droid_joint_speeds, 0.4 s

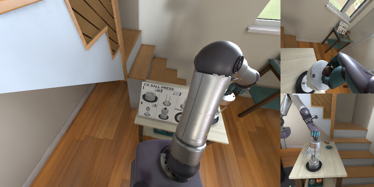R joints 11 33 -47 98 41 25 -20, 443 -410 297, 0 0 -100, 53 -85 0, 13, tips 15 26 124, 15 62 124, 7 45 62, -10 42 56, -22 42 51. Torso joints 763. Base. Camera 17 153 840, 60 1 -80, 2 -100 0

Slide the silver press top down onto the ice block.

[0.11, 0.07, 0.11, 0.09, 0.14, -0.16, -0.07, 1.00, 0.000, 0.000, 0.000, 0.000, 0.000, 0.000, 0.000, 0.000, 0.000, 0.000, 0.000, 0.000, 0.000, 0.000, 0.000, -0.001, 0.000, 0.000, 0.000]
